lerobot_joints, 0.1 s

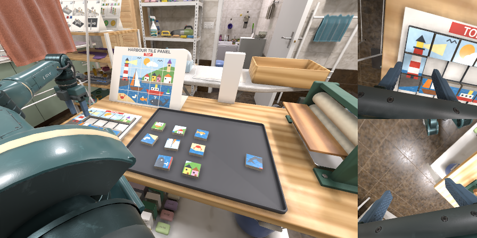R joints -13 131 37 94 -48 103 -153, 380 -338 1098, 0 0 -100, 0 100 0, 110. L joints 88 109 -81 57 -93 96 -20, 136 776 853, 0 0 -100, 52 -85 0, 62. Torso joints 249. Base. Head 49 34. Camera 88 66 1196, 55 62 -56, 75 -66 0
{"right_j1.pos": -13.2, "right_j2.pos": 131.0, "right_j3.pos": 36.9, "right_j4.pos": 93.6, "right_j5.pos": -48.0, "right_j6.pos": 102.6, "right_j7.pos": -153.1, "right_grip.pos": 100, "left_j1.pos": 88.2, "left_j2.pos": 108.8, "left_j3.pos": -81.4, "left_j4.pos": 57.0, "left_j5.pos": -93.4, "left_j6.pos": 96.2, "left_j7.pos": -20.5, "left_grip.pos": 56, "t1.pos": 249.1, "forward.pos": 0.0, "left.pos": 0.0, "turn_left.pos": 0.0, "pan.pos": 48.6, "tilt.pos": 33.9}

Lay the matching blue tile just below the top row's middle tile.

{"right_j1.pos": -13.3, "right_j2.pos": 131.0, "right_j3.pos": 36.9, "right_j4.pos": 93.5, "right_j5.pos": -48.0, "right_j6.pos": 102.6, "right_j7.pos": -153.1, "right_grip.pos": 100, "left_j1.pos": 88.4, "left_j2.pos": 110.5, "left_j3.pos": -80.0, "left_j4.pos": 66.9, "left_j5.pos": -92.9, "left_j6.pos": 98.2, "left_j7.pos": -12.2, "left_grip.pos": 56, "t1.pos": 249.1, "forward.pos": 0.0, "left.pos": 0.0, "turn_left.pos": 0.0, "pan.pos": 48.5, "tilt.pos": 33.9}
